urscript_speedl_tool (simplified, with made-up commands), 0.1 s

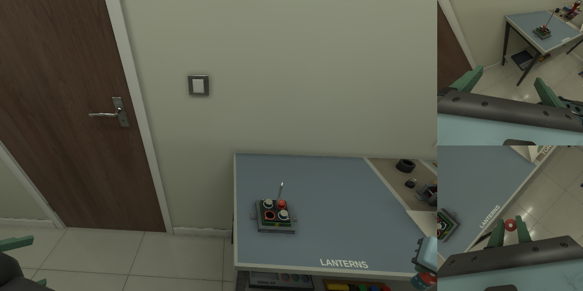R 424 437 178, 30 89 34, 76 -1 -65, 25. L -379 430 194, 58 53 61, 71 3 -71, 110. Base. Camera 629, 0 58 81, 100 0 0

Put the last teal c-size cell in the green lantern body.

right: speedl(in_tool([0.000, 0.000, 0.000, 0.00, 0.00, 0.00]), a=5)
right: rq_move(219)
left: speedl(in_tool([0.000, 0.000, 0.000, 0.00, 0.00, 0.00]), a=5)
left: rq_move(0)
set_base([-0.016, 0.031, 0.00])
